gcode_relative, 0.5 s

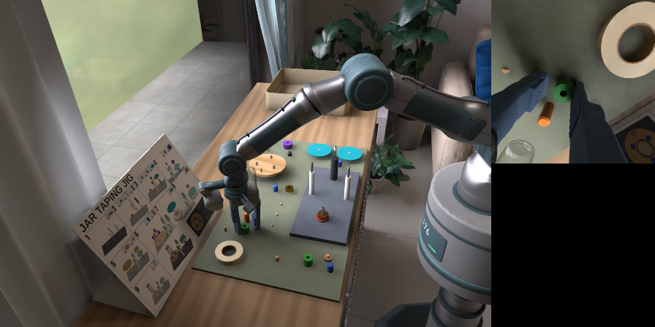R 721 -35 25, 0 0 -100, 99 17 0, 36. Base. Camera 677 841 856, 1 -82 -57, -100 4 -8

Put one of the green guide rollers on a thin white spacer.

G91 G1 X-0.2 Y0.2 Z-0.4 A0.0 B0.0 C0.0 S14.8
